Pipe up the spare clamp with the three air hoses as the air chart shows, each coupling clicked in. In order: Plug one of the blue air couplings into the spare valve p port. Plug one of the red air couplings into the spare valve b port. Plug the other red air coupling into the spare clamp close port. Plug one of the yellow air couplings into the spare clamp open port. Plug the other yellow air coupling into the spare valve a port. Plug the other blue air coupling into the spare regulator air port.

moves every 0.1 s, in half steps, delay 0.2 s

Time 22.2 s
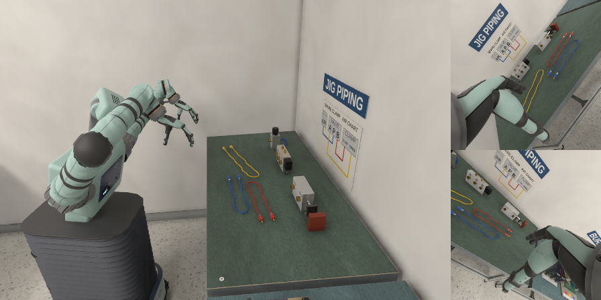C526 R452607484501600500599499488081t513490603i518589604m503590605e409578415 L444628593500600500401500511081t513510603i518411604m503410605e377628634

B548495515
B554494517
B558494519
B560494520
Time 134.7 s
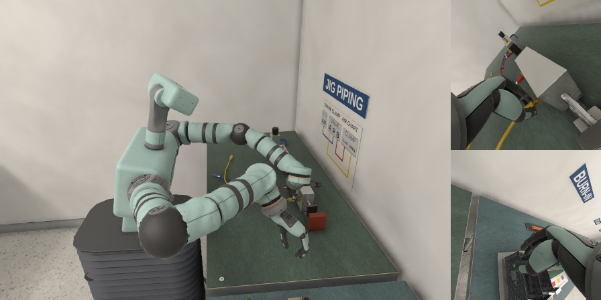C526 R535643386500600500574500433025t513520605i517558605m503558605e465590349 L561683494500600500509500400010t512472604i517450605m504450604e508615515

hold
hold
L493498503
L486498502
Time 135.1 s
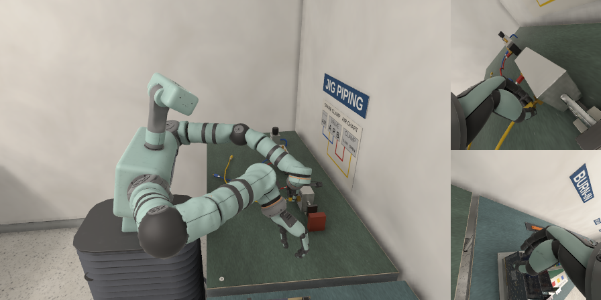C526 R535643386500600500574500433025t513520605i517558605m503558605e465590349 L561683494500600500508500400010t512472604i516450605m504450605e508615515

L486496502
L488494503
L492496501
hold
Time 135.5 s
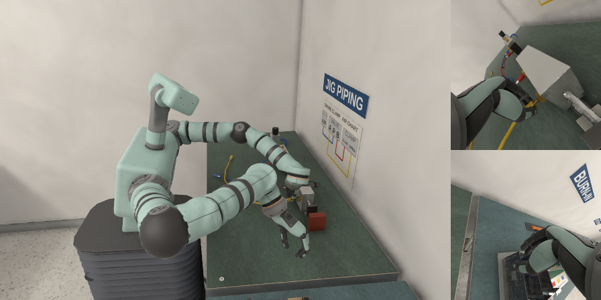C526 R536643386499600500574500433025t513520605i517558605m503558605e465590349 L559683494500600500508500400009t514472604i517450605m504450605e508614517

hold
L501498502498500501500
L503498503
L503498503
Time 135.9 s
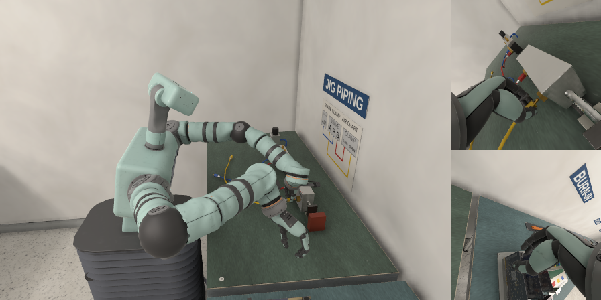C526 R535643386500600500574500433025t513520605i517558605m503558605e464590349 L559683494500600500508500400009t514472604i517450605m504450605e508613517

L503498503
L503496501
L501496502
Lt501486495
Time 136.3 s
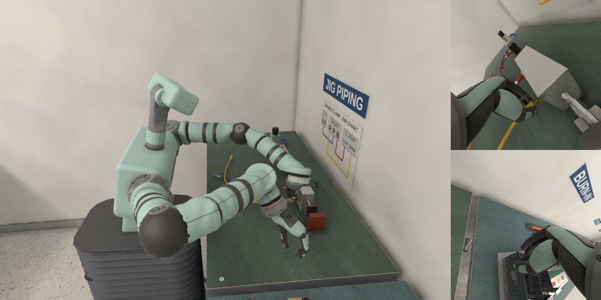C526 R535643386500600500574500433025t513520605i517558605m503558605e464590349 L560683494499600500508500400009t514472604i517450605m504450605e508614516

hold
hold
L490496502
L483496501
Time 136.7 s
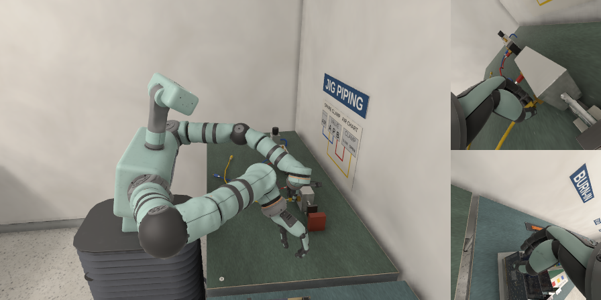C526 R535643386500600500574500433025t513520605i517558605m503558605e464590349 L561683494500600500508500400009t513472604i516450605m504450605e508615515

L486496502
hold
hold
hold
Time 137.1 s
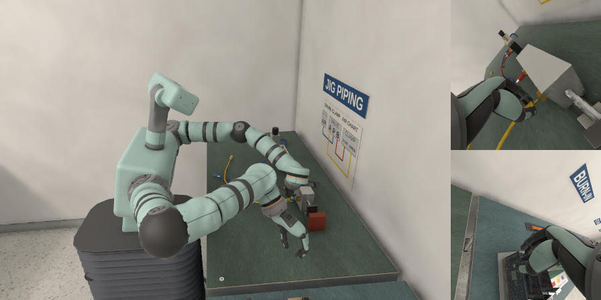C526 R535643386499600500574500433025t513520605i517558605m503558605e464590349 L559683494500600500508500400009t513472604i517450605m504450605e508613517

L500494500
L502490499
L502490499
L503494501
L503498503
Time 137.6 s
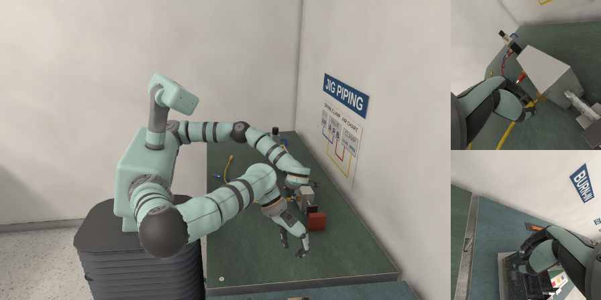C526 R535643386499600500574500433025t513520605i517558605m503558605e464590349 L559682494500600500509500400009t513472604i517450605m504450605e508613516

L502498504
L502496504499500498500
L503496503
hold
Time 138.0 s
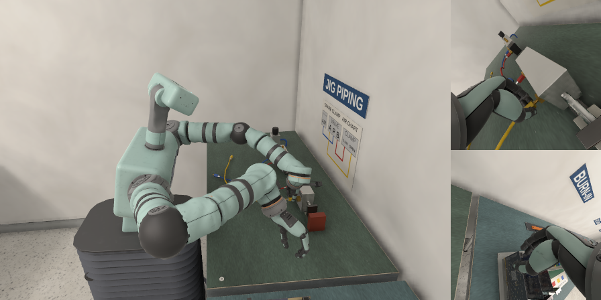C526 R535643386500600500574500433025t513520605i517558605m503558605e464590349 L560682494499600500508500400009t513472604i517450605m504450605e508614515

hold
hold
L499498503t503484495i501511496m500505498
L499500503t503482493i500512495m500506497
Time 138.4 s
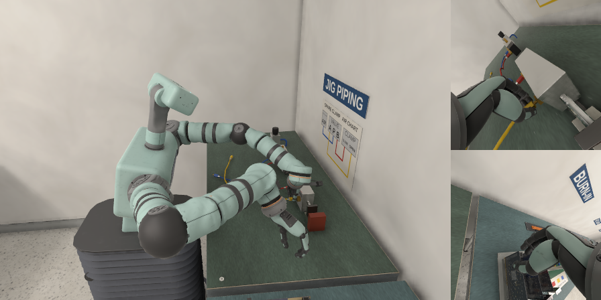C526 R535643386500600500574500433025t513520605i517558605m503558605e464590349 L561682494500600499508499400009t513472604i516450605m504450605e508614515

L502500504t503481493
L503500503
L505498502
L506498504
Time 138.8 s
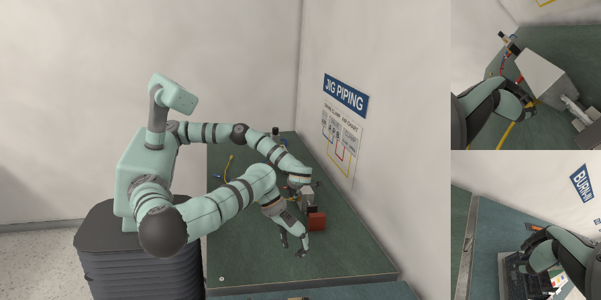C526 R535643386500600500574500433025t513520605i517558605m503558605e464590349 L561682494500600499508499400009t512472604i517451605m503450604e508615514

hold
L503498503
Lt506482493m500507497
hold
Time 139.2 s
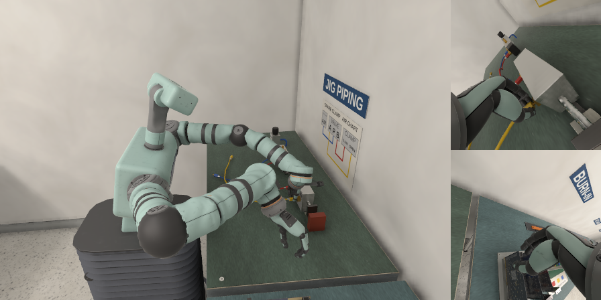C526 R535643386500600500574500433025t513520605i517558605m503558605e465590349 L562682494500600499509499400009t511471604i516450605m503450605e508616514

Lt507479492i501513495
L503498503t507478490i501514494m501508496
L505498502i500515494
Lt507478490
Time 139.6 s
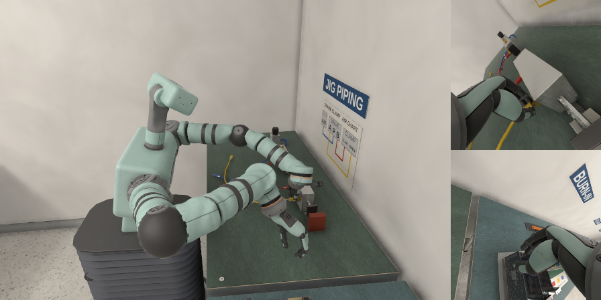C526 R535643386500600500574500433025t513520605i517558605m503558605e465590349 L562682494500600499509499400009t511471604i517450605m503450605e508616513

L503498503
L503498503
hold
hold
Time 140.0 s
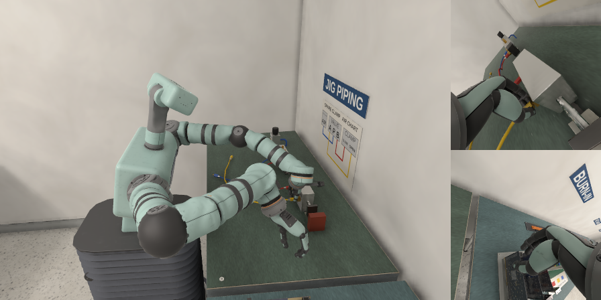C526 R535643386500600500574500433025t513520605i517558605m503558605e465590349 L563683494500600499509499400008t511471604i516450605m503450604e507616513

L499498503t504487496i500509497m500505498
L497498503t500499500i500501500m500501500
L496498502500498500500t500501500i500499500m500499500
Lt500501500i500498500m500498500
